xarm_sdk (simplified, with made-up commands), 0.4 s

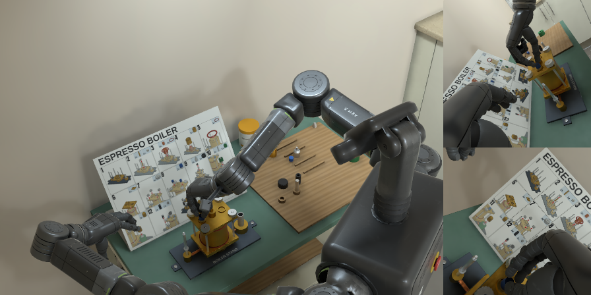R 504 -25 173, 6 0 -100, 100 -3 6, 3, tips 15 38 125, 23 56 126, 6 56 125, -10 40 66, -21 39 60. L 596 195 208, -4 -28 -96, 10 95 -28, 96, tips 15 12 123, 21 -106 124, 4 -106 125, -13 -107 122, -28 -104 102. Base. Camera -147 727 1281, 45 -60 -66, -83 -56 -6
right.set_servo_cartesian([504.0, -24.8, 173.1, 176.8, 0.0, 88.0])
right.set_gripper_position(28)
right.move_thumb(15.4, 37.9, 124.7)
right.move_index(23.3, 56.2, 125.7)
right.move_middle(6.2, 56.0, 125.5)
right.move_ring(-9.6, 40.4, 66.4)
right.move_little(-20.9, 38.8, 59.6)
left.set_servo_cartesian([596.3, 194.9, 208.3, -163.6, -0.5, 174.1])
left.set_gripper_position(850)
left.move_thumb(15.0, 12.0, 123.1)
left.move_index(21.1, -105.7, 124.2)
left.move_middle(4.0, -106.2, 125.3)
left.move_ring(-12.5, -106.9, 121.5)
left.move_little(-28.1, -104.4, 102.2)
base.move(0.0, 0.0, 0.0)

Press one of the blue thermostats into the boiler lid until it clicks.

right.set_servo_cartesian([503.1, -25.4, 151.6, 176.3, 0.2, 88.0])
right.move_index(23.3, 56.1, 125.7)
right.move_middle(6.8, 56.5, 126.0)
right.move_ring(-9.7, 40.5, 66.7)
right.move_little(-21.5, 38.8, 59.6)
left.set_servo_cartesian([595.0, 194.6, 208.9, -163.5, -0.5, 174.0])
